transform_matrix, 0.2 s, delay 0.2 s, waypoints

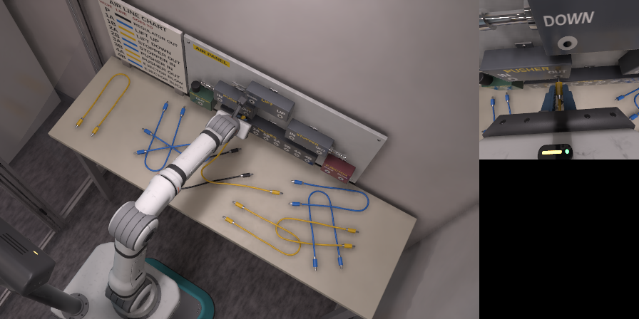R 679 -16 1079, 62 3 -79, 5 -100 0, 13. Base. Camera 12 -357 2536, 35 17 -92, 53 -85 4
matrix: 0.785 0.052 0.618 0.679 0.041 -0.999 0.032 -0.016 0.619 0.000 -0.786 1.079; gripper: 0.013
base: 0.000 0.000 0.000

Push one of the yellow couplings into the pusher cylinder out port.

matrix: 0.790 0.046 0.611 0.690 0.036 -0.999 0.029 -0.014 0.611 -0.001 -0.791 1.079; gripper: 0.000
base: 0.001 0.000 -0.001
